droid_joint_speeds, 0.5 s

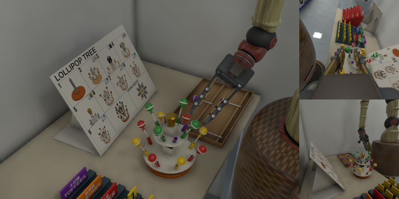R joints 33 8 43 126 64 57 153, 316 65 207, 13 81 -57, 90 15 41, 32. Torso joints 334. Base. Camera -51 712 788, 53 -61 -59, -76 -65 0

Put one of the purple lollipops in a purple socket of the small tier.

[0.14, 0.14, 0.01, -0.19, -0.26, 0.27, -0.36, 0.76, 0.000, 0.000, 0.000, 0.000]
